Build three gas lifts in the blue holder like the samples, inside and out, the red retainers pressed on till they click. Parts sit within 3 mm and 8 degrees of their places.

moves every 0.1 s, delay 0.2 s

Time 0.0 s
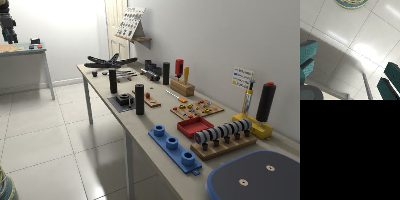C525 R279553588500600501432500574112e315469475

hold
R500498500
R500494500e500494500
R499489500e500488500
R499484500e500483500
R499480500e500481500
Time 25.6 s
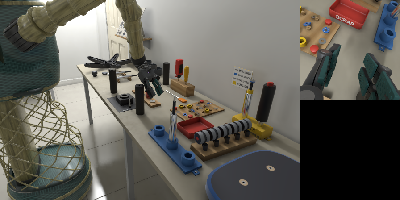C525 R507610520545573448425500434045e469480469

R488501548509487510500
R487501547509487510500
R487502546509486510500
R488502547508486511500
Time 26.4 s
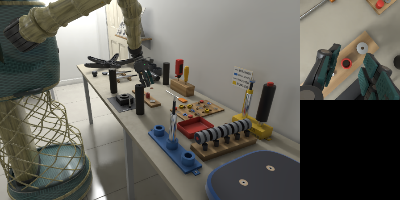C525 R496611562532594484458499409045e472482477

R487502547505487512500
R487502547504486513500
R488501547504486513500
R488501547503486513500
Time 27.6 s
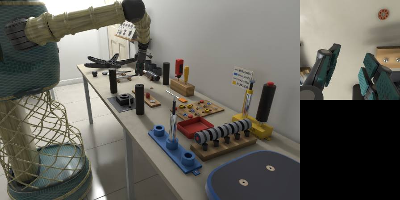C525 R478613624478597495520500402045e480508517

R487501545496487512500
R486501546496487511500
R485501546496487510500
R481503545497490508500
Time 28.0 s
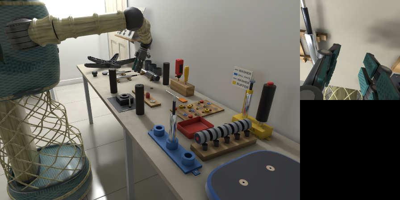C525 R472613645462591483539500408045e476520542

R477506543498494504500
R481511531499498501500
R487514520
R494510509500500500500
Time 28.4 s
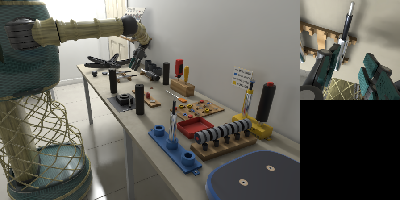C525 R464615663456587475549500413045e467529564

hold
hold
hold
hold
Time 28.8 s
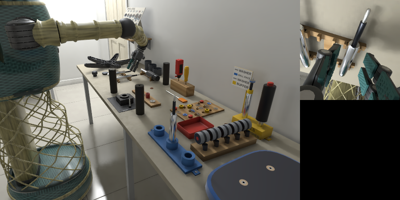C525 R462618665456586475549500413045e466531567

R501501499
hold
R500501499
hold
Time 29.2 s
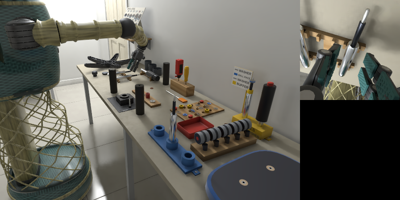C525 R462618665456587475549500413045e466531566

hold
hold
R489505494
R479511488
R475513485
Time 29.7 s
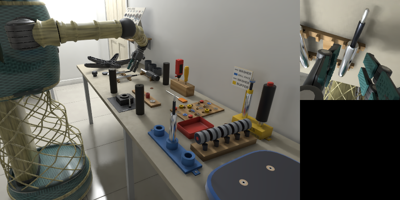C525 R462619664456587475549500413045e466531565

R474515485
R477520487
R482523490
R489520493
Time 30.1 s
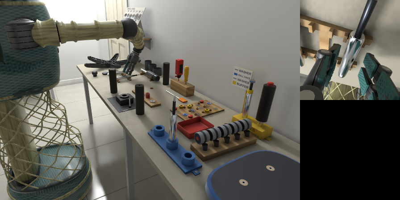C525 R451625658457587475549500413045e469532560

R493513496
R496506498
hold
hold
